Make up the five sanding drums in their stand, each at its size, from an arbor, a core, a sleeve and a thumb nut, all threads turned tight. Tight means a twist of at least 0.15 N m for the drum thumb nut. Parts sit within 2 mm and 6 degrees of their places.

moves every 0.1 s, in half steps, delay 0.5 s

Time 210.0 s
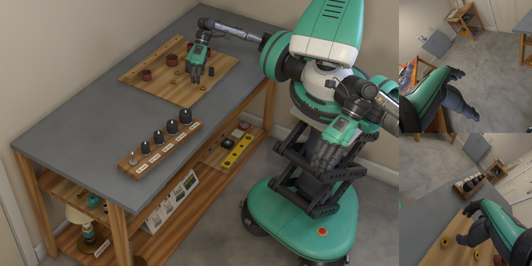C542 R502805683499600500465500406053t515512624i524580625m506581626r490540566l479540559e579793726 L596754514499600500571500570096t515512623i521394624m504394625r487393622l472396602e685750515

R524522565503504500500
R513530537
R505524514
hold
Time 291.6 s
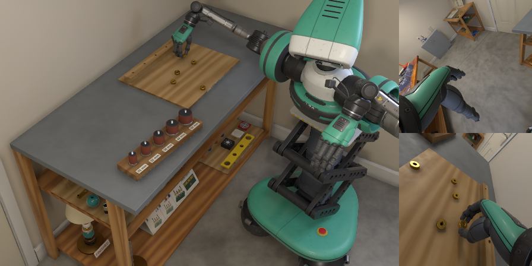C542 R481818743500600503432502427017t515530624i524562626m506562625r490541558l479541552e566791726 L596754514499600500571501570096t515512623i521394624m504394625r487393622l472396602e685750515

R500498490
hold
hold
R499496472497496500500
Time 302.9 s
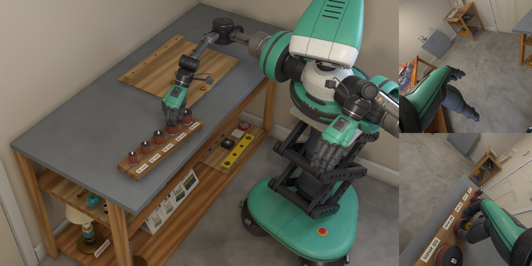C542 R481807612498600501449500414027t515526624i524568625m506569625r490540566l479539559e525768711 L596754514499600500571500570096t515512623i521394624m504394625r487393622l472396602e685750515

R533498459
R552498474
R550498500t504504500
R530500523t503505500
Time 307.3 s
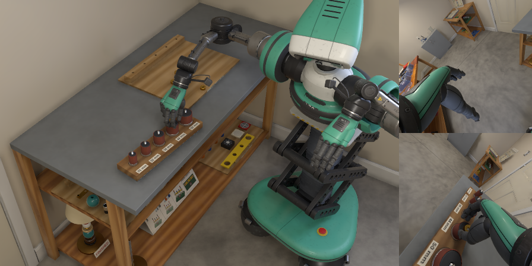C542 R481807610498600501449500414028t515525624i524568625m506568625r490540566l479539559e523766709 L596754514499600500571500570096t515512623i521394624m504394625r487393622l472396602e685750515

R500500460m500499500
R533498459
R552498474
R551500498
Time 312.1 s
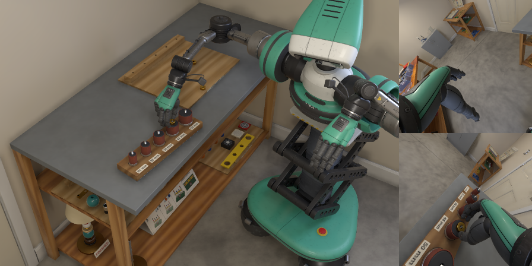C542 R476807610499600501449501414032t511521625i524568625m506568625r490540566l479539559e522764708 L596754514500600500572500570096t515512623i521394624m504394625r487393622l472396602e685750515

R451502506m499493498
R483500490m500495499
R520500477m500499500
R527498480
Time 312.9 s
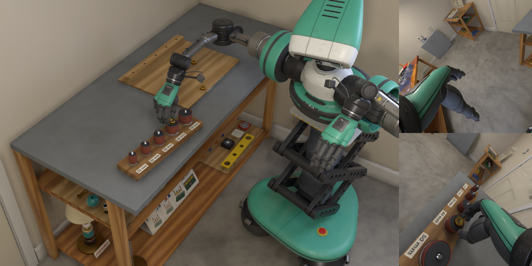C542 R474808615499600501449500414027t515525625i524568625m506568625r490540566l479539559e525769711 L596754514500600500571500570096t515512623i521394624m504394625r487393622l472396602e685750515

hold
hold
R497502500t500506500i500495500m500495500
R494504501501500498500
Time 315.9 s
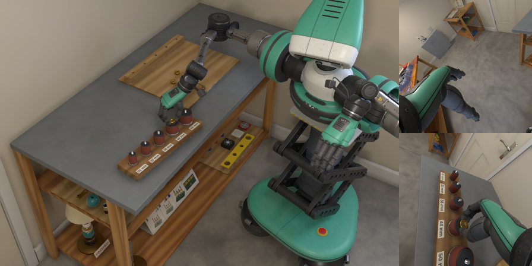C542 R477808613500600502406501465016t514531624i524561625m507563625r490542556l478542551e520760706 L596754514499600500571500570096t515512623i521394624m504394625r487393622l472396602e685750515

hold
hold
R499498504500510500500
R499498504500520500500
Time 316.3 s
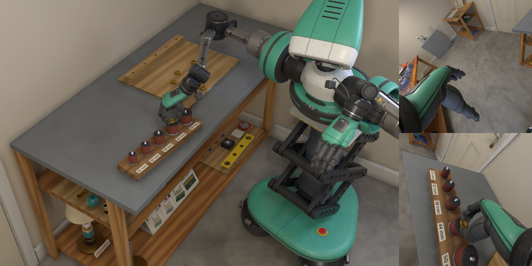C542 R477808613500600502402500481016t513531624i524561625m507563625r490543556l478542551e518756702 L596754513500600500571500570096t515512623i521394624m504394625r487393622l472396602e685750515

R499498504500524500500t510526490m499487494
R499498504501522498500
R499498504501514498500
hold
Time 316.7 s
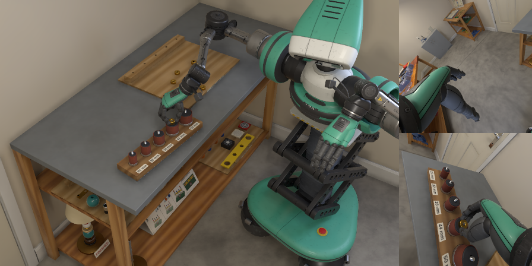C542 R477808613499600502402500482016t513531624i524561625m507563625r490543556l478542551e517756702 L596754514499600500571500570096t515512623i521394624m504394625r487393622l472396602e685750515

hold
hold
Rt512526490i497488495
hold
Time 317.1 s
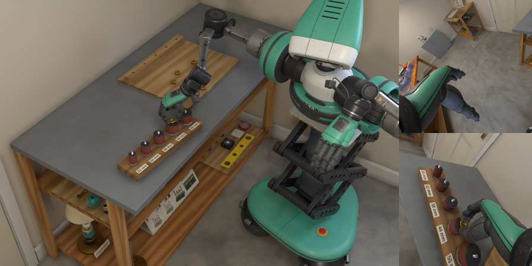C542 R477808613500600502400500496016t513531624i524561625m507563625r490543556l478542551e516752699 L596754514499600500571500570096t515512623i521394624m504394625r487393622l472396602e685750515

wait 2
R500496503t509520493i498491497m499490496
R500494500t503507498i499497499m500497499
Rt500499500i500501500m500501500
Rt500499500m500501500
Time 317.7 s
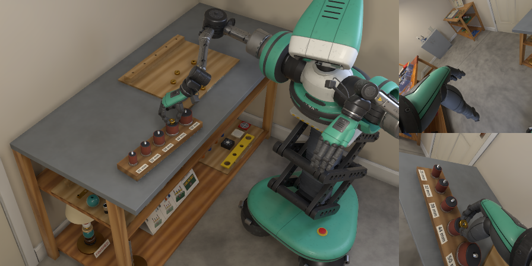C542 R476808613500600502400500496016t514531624i524561625m507563625r490543556l478542551e516752698 L596754514499600500571500570096t515512623i521394624m504394625r487393622l472396602e685750515

Rt501499500i500502500m500502500
R501498498t501498500i500502500m500502500
Rt501497500i500503500m500503500
Rm500502500
Rt501498500r500499502l500499501
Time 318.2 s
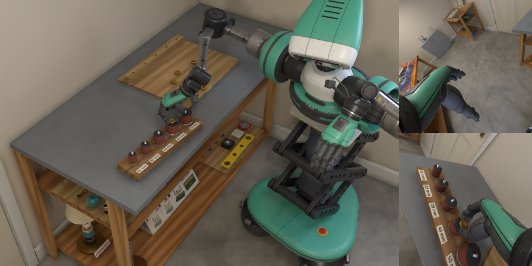C542 R476808613500600502400500497018t513530624i524562625m507564625r490543556l478542551e515751698 L596754514500600500571500570096t515512623i521394624m504394625r487393622l472396602e685750515

Rr500498506l501498505
Ri499501500r500499505l500498503
Rr500499503l501498506
Rt501503500i499498500m499497500r500499506l500499505
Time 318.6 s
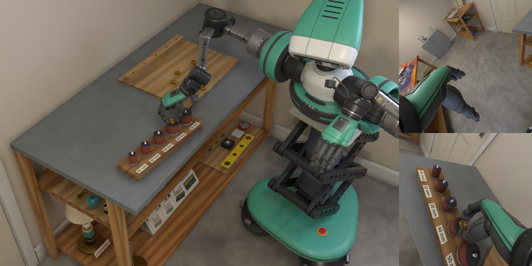C542 R476807613500600502400500497024t514527624i524565625m507567625r490543556l478542551e515751698 L596754514499600500571500570096t515512623i521394624m504394625r487393622l472396602e685750515

R502500501t501505500i500496500m499495500
Rt500505500m500495500
R500502503499492502500t500505500i500496500m500499500
R500504503499482502500t500499500i500498500
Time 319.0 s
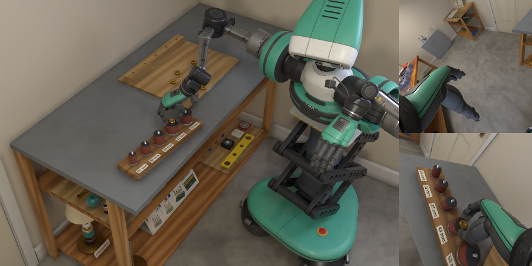C542 R476807613500600502400500497027t514525624i524567625m507568625r490541560l479540554e515751698 L596754514499600500571500570096t515512623i521394624m504394625r487393622l472396602e685750515

R500504503500476500500t500504499m500497499
R502504501500476500500t500509497i499497499m500495498r500500497l501500498
R500502500500478500500t501512497i499495499m500494498
R500500500500480500500i499495498r500500497l501500497
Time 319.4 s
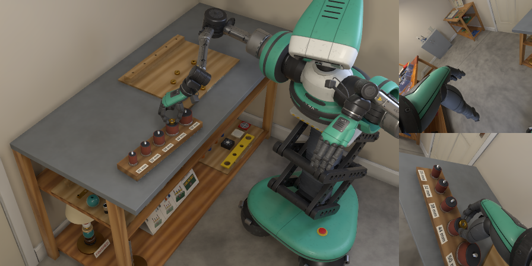C542 R477808613500600502400500497021t515529625i524565625m506565626r490540566l478539559e515751698 L596754514499600500571500570096t515512623i521394624m504394625r487393622l472396602e685750515

R500500500500488500500t500511497m500494498r500500497l501500497
Rr500500497
Rr500500497l500500498
Rr500500497l500500498
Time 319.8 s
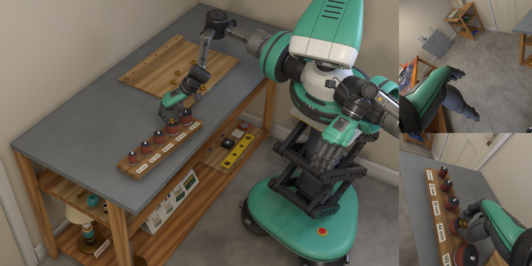C542 R477808613499600502402500483019t515530624i524564625m506564625r490540566l479539559e517755702 L596754514499600500571500570096t515512623i521394624m504394625r487393622l472396602e685750515

hold
Rr500501497l500501498
R500500500500498500500
R500500500500486500500
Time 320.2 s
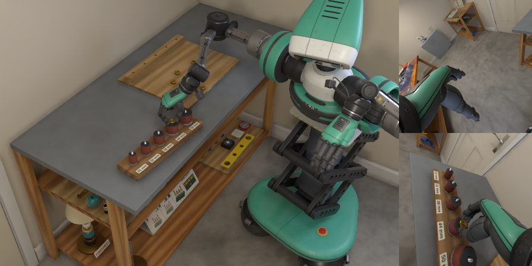C542 R476808613499600502404500474018t516531624i523564625m506563625r490540561l479539555e518758704 L596754514499600500571500570096t515512623i521394624m504394625r487393622l472396602e685750515

R500500500500476500500r499501499l500501499
R500500500500480500500
hold
Rt499510497r500501499l500501499
hold
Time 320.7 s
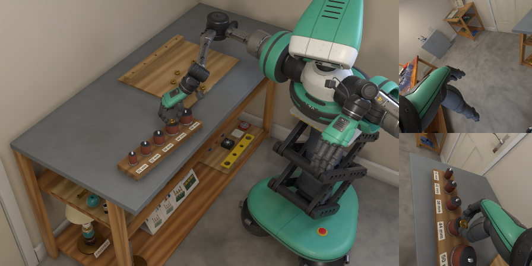C542 R477808613499600502404500473018t516531624i523564625m506563625r491541558l479540553e518758704 L596754514499600500571500570096t515512623i521394624m504394625r487393622l472396602e685750515

hold
Rt500505499i500497500m500497500
R500498500t501500500i500501500m500499500r500500501l500499501
Rt500499500m500501500
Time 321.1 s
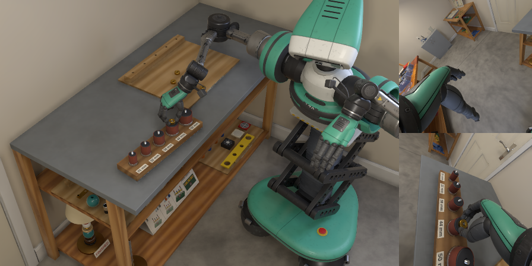C542 R476808613499600502408500462018t516531624i523564625m506563625r490541557l478541552e520761706 L596754514499600500571501570096t515512623i521394624m504394625r487393622l472396602e685750515

Rt500499500i500502500m500502500
R500498500t500498500i500502500m500503500
R502494501t500498500i500503500m500503500
R501474506t499493500i500507500m500507500r500498502l501499502
R504458515500496500500r500497504l501498503
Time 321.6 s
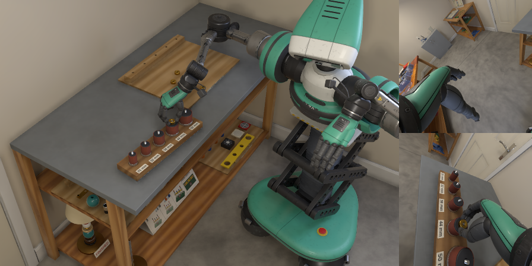C542 R476808613499600502407500462019t516529624i524564625m507564626r490542556l478541551e520761706 L596754514499600500571500570096t515512623i521394624m504394625r487393622l472396602e685750515

R507466548501486498500r500499506l501499505e534556538
R512488584501476498500r500500505e567600557
R514506608500470497500l500500503e591620558
R515512614501468498500r500500502e600612547
R515512611500468500500r500500502l500500502
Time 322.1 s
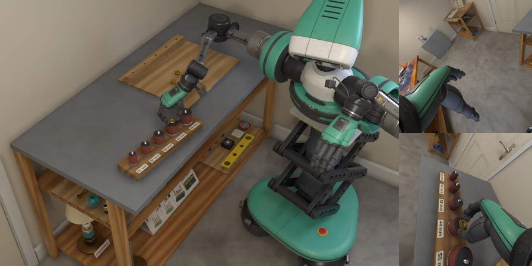C542 R476806614499600502407500462027t516526624i524568625m507568626r490541557l478541552e520761706 L596754514499600500571500570096t515512623i521394624m504394625r487393622l472396602e685750515

R516512609501468498500r500500502
R516510609501468498500
R515510611503468500500
R515510611501468498500
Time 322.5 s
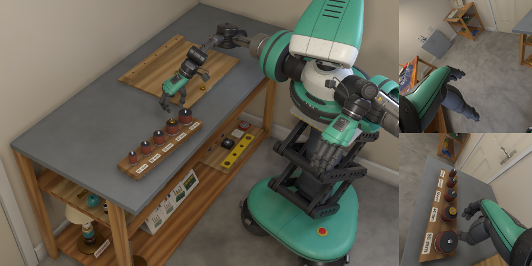C542 R478802628499600501414500449036t515521624i524573625m507572626r490540564l479540557e532778715 L596754514499600500572501570096t515512623i521394624m504394625r487393622l472396602e685750515

R516512609501468498500
R514512608501468498500
R513510610501468498500
R515508611501468498500
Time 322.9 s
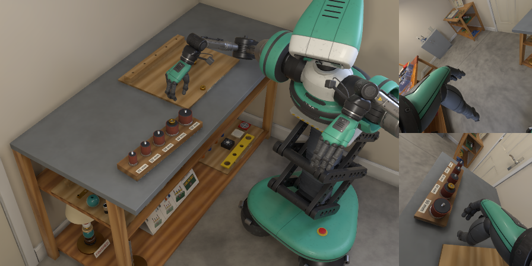C542 R481804651499600501427500431036t515521624i524573625m507572626r490540566l478539559e551796720 L596754514499600500571500570096t515512623i521394624m504394625r487393622l472396602e685750515

R515510611501468498500e513486512
R515510611501468498500e518462526
R513510610501468498500e520438537
R515508611502468501500e519426539
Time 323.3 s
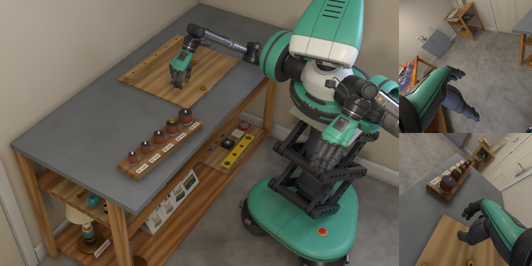C542 R485806673499600502445501417036t515521624i524573625m507572626r490540566l478539559e562802720 L596754514499600500571500570096t515512623i521394624m504394625r487393622l472396602e685750515

R515508611502468501500e502442527
R514508608503468500500e493446520
R514510608501468498500e479450514
R514510605501468498500e471456508
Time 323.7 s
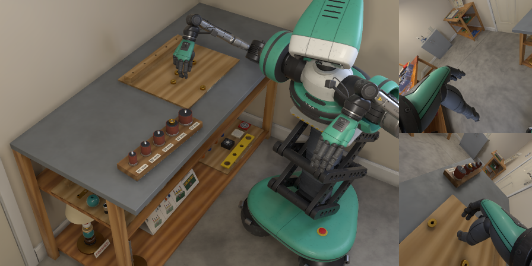C542 R488808696499600501465501406036t515521624i524573625m507572626r490540566l478539559e566799722 L596754514499600500571500570096t515512623i521394624m504394625r487393622l472396602e685750515

R513512597502472501500e465468504
R509522569503480500500e476480499
R504530538503488500500e486490499
R502524514
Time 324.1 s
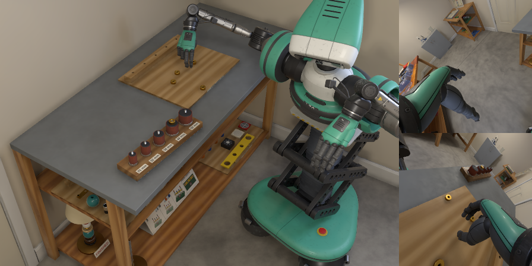C542 R490810719499600501487501401036t515521624i524573625m507572626r490540566l478539559e568787728 L596754514499600500571500570096t515512623i521394624m504394625r487393622l472396602e685750515

hold
hold
hold
R500500500
